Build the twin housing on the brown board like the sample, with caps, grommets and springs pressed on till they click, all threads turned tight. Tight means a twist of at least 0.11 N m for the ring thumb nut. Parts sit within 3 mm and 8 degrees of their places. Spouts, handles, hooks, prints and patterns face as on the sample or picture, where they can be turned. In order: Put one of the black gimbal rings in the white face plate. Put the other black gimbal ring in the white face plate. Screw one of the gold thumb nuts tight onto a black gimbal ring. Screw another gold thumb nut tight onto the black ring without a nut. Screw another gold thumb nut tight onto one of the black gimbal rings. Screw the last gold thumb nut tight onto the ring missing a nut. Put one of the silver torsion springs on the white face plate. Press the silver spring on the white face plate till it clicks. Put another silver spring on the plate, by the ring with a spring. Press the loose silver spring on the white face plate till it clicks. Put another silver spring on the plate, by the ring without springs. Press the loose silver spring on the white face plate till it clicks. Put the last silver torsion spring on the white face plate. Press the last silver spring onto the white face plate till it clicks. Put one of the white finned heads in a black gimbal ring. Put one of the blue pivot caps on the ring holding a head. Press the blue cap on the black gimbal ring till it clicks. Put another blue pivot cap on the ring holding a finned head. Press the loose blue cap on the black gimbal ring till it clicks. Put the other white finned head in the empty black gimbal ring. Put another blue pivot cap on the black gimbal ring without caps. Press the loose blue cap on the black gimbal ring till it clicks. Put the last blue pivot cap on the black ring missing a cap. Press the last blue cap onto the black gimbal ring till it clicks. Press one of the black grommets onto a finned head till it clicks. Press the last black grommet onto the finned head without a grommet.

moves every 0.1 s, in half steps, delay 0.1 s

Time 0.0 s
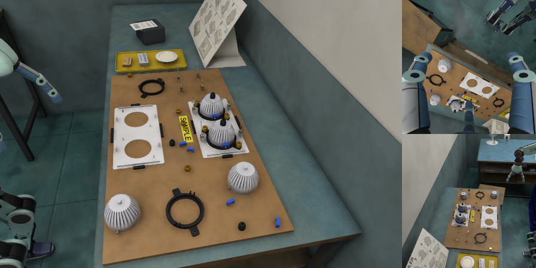C544 R416588350501600500477500597142t500418647i571541647m429541647e340489373

hold
R498506499
R498522499e500522500
R498538499e499542502
R496548500e499554502
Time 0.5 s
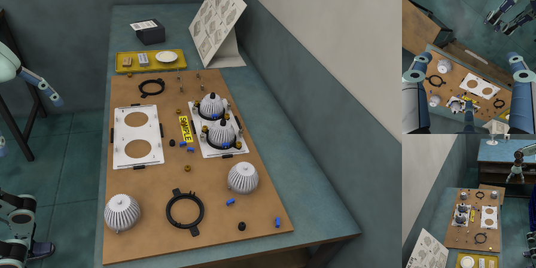C544 R416592350500600500477500597142t500418647i571541647m429541647e341490373

R497544501500500500500e499548502
R503544502e502546501
R504538500e499544502
R503536499e496542502
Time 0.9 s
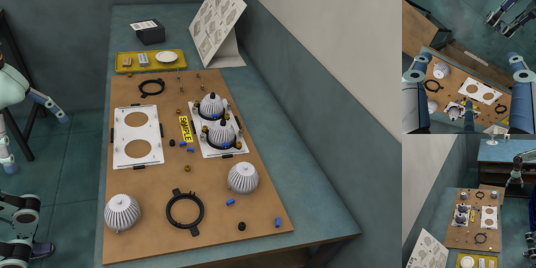C544 R416602350500600500477500597142t500418647i571541647m429541647e341502374

R500536500e496542502
R502530501e493540503
R502518501501500498500e493530503
hold
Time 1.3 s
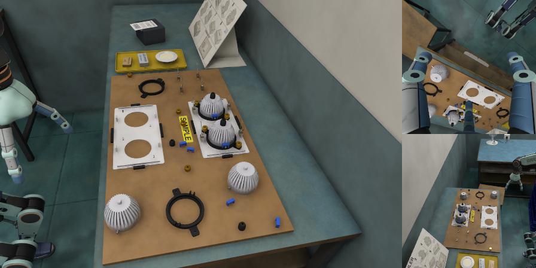C544 R416609350500600500477500597142t500418647i571541647m429541647e340511374

hold
hold
hold
hold
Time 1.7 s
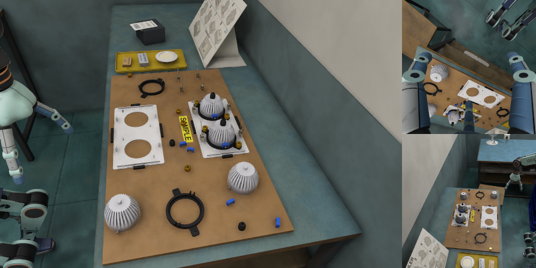C544 R416609350501600500477500597142t500418647i571541647m429541647e340512374

B502502500
B510506500
B520512500
B531519500
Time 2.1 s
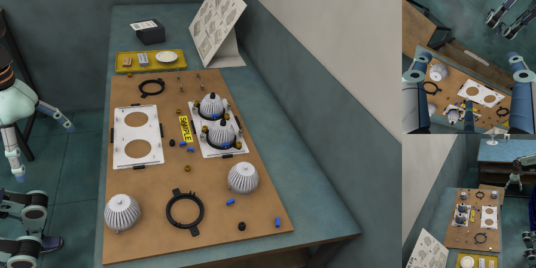C544 R418609352501600501477500597142t500418647i571541647m429541647e341512376

B540525500
B547529500
B551532500
B553533500
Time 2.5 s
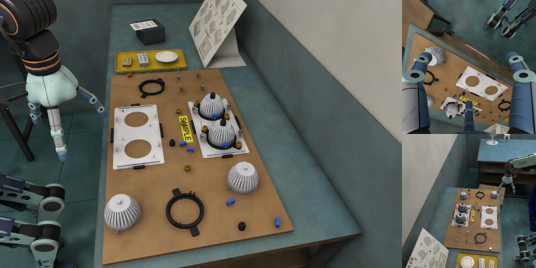C544 R436609370501600500477500597142t500418647i571541647m429541647e359512394

B553533499
B551532499
B547529500
B540525500
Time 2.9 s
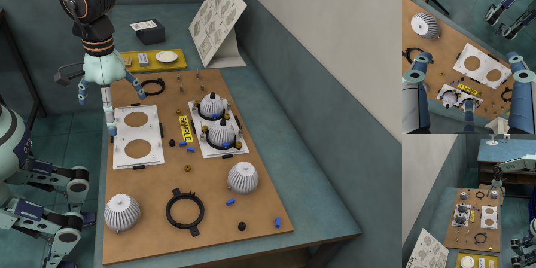C544 R452610386501600500477500597142t500418647i571541647m429541647e374512409

B532521500
B523515500
B513508500
hold
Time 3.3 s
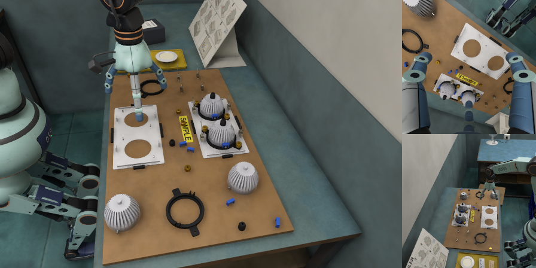C544 R463610398501600500477500597142t500418647i571541647m429541647e386512421

hold
hold
hold
hold
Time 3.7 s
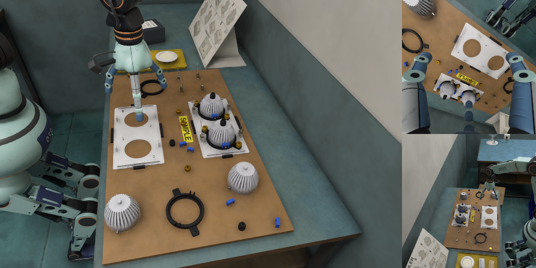C544 R463609397501600500477500597142t500418647i571541647m429541647e387512422

hold
hold
R507508488500510500500t500511500i491495500m509495500
R518516471500522500500t500512500i490494500m510494500
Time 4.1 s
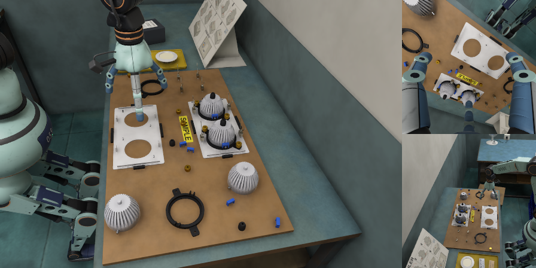C544 R464610396501600500480500598142t500420647i569540647m431540647e388513422

R533530448500538500500t500511500i490495500m510495500
R545540429500552500500t500507499i491495499m509495499
R553550415500564500500t500506500i492496500m508496500
R559554407500570500500t500505500i497498500m503498500
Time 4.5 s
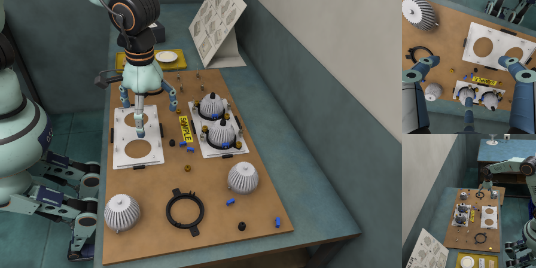C544 R471617384500600501511499599117t500432647i557533647m443533647e396517417

R560556405500572500500
R561556404497574501500t500509501i482489500m518489500
R561556404497572501500t500500499i498499500m502499500
R559556407498570499500t500501499
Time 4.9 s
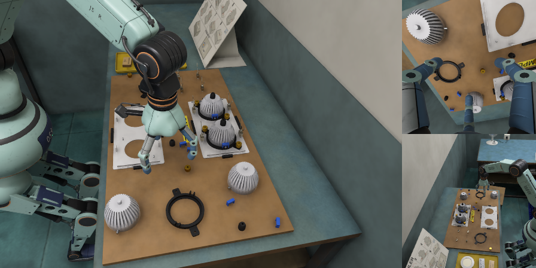C544 R484629364499600501561500579099t500439647i548528647m452528647e413531404

R554560414498564499500t500498499i507504499m493504499
R545558429498554499500
R527550458497532498500
R510538485498512496500
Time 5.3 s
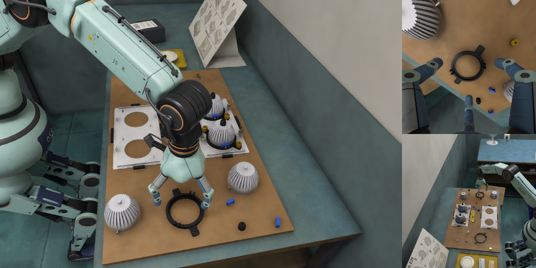C544 R495642346499600501589501545106t500438646i553530647m447530647e425550390

R503520499499502497500
hold
hold
hold
R499500502
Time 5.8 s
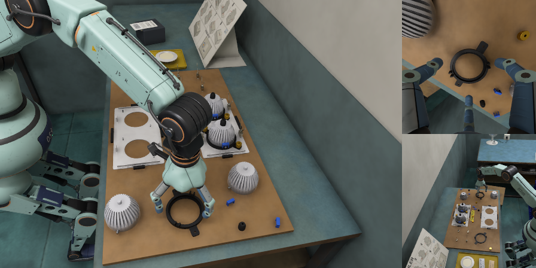C544 R496645346500600500590500543107t500438646i553531647m447531647e426553389

hold
hold
hold
R503510499
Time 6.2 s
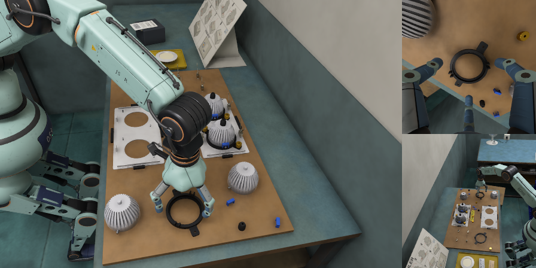C544 R496645346500600500590500543107t500438646i553531647m447531647e426553389

R503520499
R503532499
R503540499
R500538500
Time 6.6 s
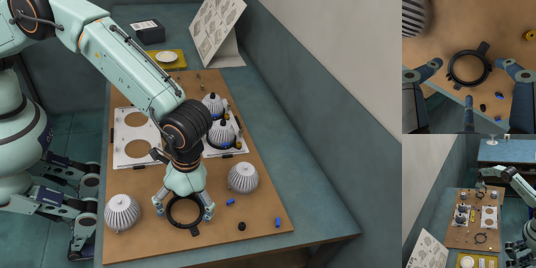C544 R496651346500600500590500543107t500438646i553531647m447531647e427555388

R500526500
hold
hold
hold
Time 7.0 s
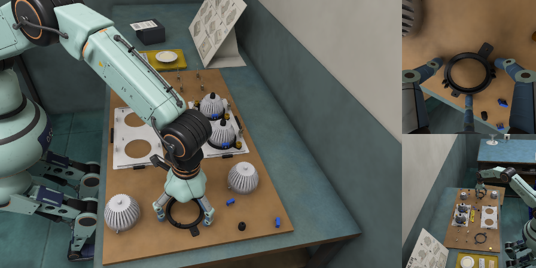C544 R496655346500600500590500543107t500438646i553531647m447530646e429558388

Rt500510500i496497500m505497500
hold
Rt500508500i495497500
R500502500t500501500i495498500m505497500
Ri496498500
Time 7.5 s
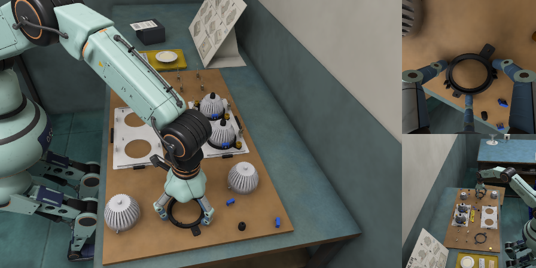C544 R496655346500600500590500543094t500447646i549528646m451528646e429558388

Rt500495500i499500500m501499500
Rt500502500i491495500m509495500
Rt500510500i483490499m518490499
Rt500517499i476486497m524486497
hold
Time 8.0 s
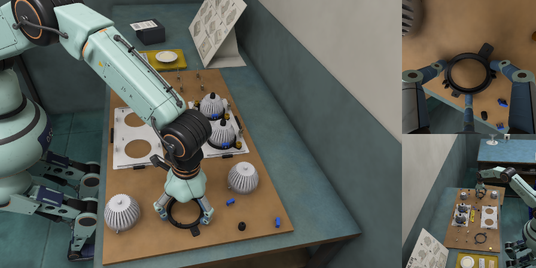C544 R496655346501600500590499543089t500446647i545525647m454526646e429558388

Ri479489497
Rt500512499i482491497m519490498
Rt500510499i485492498m516491498
Rt500508500i487493499m514492499
R500500500t500507500i488494499m513493499
R500498500i489494499m512493499
R500488500t500509500i487494499m514493499
R500472500t500510499i486493498m515492498
R487466518499494502500t500511499i485493498m516491498
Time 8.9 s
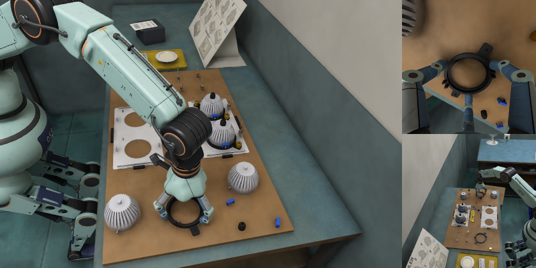C544 R496653346500600500590500543090t500446647i545525647m454526646e428557388

R466466547499484502500
R446472575500476500500
R434484591500472500500t500509500i486493499m515492499
R427492598502470501500
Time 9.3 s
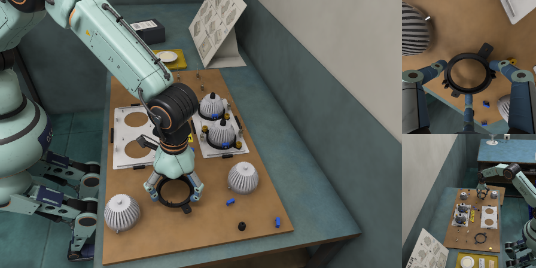C544 R485647360501600499582500557089t500446647i545525647m454526646e420540398

R427494598502470501500t500508500i488494499m513493499
R427494598502470501500t500509499i487493498m514492499
R427494601501470503500t500510499i486493498m515492498
R430496596501470503500t500511499i485492498
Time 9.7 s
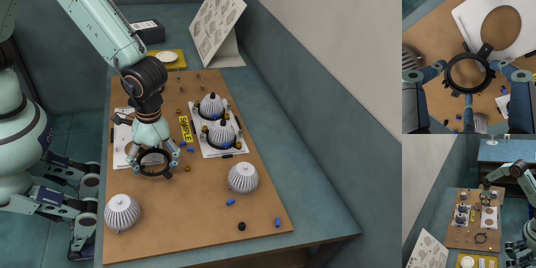C544 R471646379501600500569500573089t500446647i545525647m454526646e412529407

R435500589502472501500
R451506566502480501500t500510500i486493499m515492499
R472516537502488501500t500509500i487494499m514492499
R489518514t500508500i488494499m513493499
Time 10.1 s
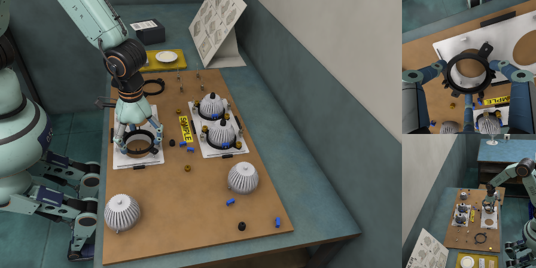C544 R459647396501600499555500584089t500446647i545525647m454526646e403521417

Rt500509500i487493499m514492499
Rt500510499i486493498
Rm515492498
R500500500
hold
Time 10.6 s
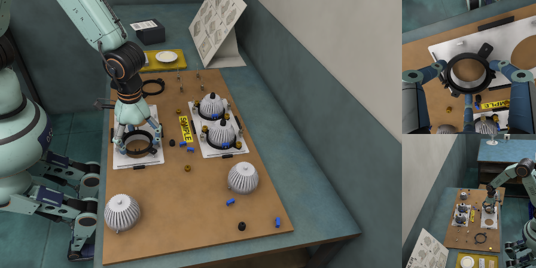C544 R458648397500600500554500584089t500446646i545525647m454526646e403521417

Rm514492499
Rt500509500i487494499m513492499
Rt500508500i488494499m513493499
hold
Rt500509500
R500502500t500510500i487493499m514492499
R499508502
R499514502
R502518501i486493498
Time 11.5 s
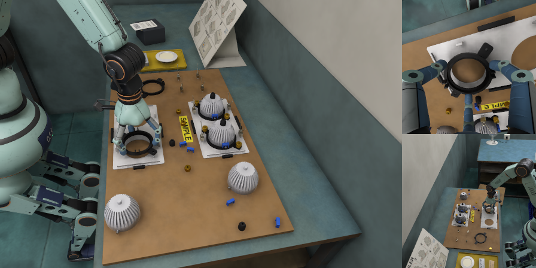C544 R458650397500600500554500584089t500446647i545525647m454525646e404522417

R502516501t500511499m515491498
R500512500i485492498
R498508499
R500508500
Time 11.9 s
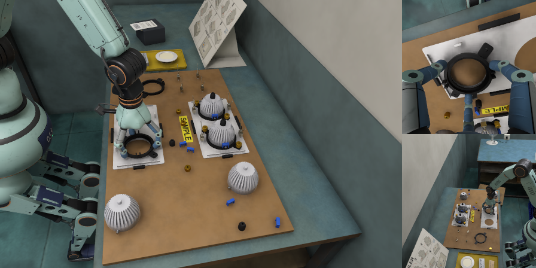C544 R458653397500600500554500584089t500446647i544525647m454525646e406523416

R500508500t500510500i487493499m515492499
R500506500
R500506500
hold
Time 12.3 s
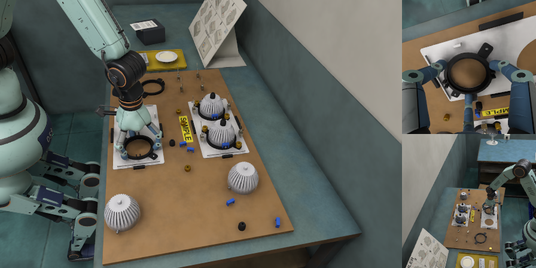C544 R458654397500600500554500584089t500446647i545525647m454526647e407524416

Rt500511499i485492498m515491498
hold
Ri484492498m516490498
Rt500506500i492496500m508495500
Rt500500501i500500501m500500501
Rt500498500i502501500m498501500
Rt500496500i504502500m497502500
Rt500492499i508505499m493504499
Ri509506499m493505499
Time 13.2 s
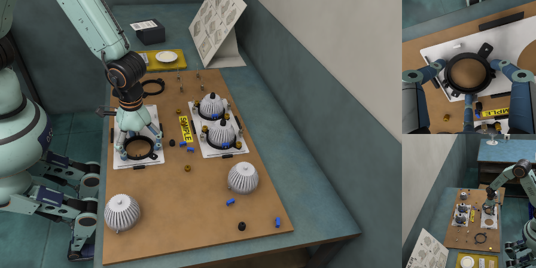C544 R458655397500600500554500584095t500443647i547526647m452527647e407524416

Rt500497500i506504500m493505500
Ri502502500m498502500
hold
Ri499500500m502499500
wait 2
R500492500
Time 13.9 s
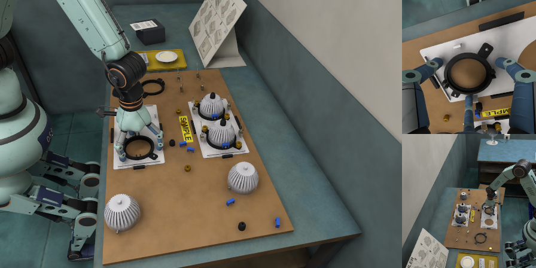C544 R458655397500600500554500584108t500438647i554531647m446531646e407524416

R500478500
R499462513500502500500
R501450536500504500500
R501456567500508500500
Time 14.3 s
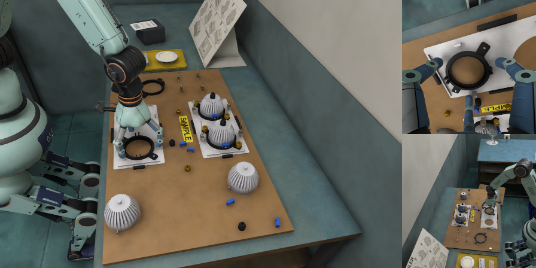C544 R458650398500600500554500584108t500438647i554531647m446531646e404522417

R499476596500510500500
R499490610500512500500
R500496616500514500500
R501498619502514501500
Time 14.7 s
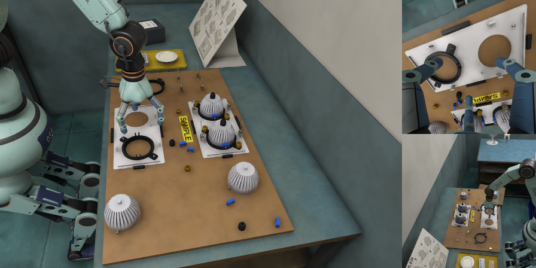C544 R458643417501600500560500580108t500438647i554531647m446531646e398518425

R501498619502514501500
R500496616502514501500
R499496618502514501500
R501498619501514498500
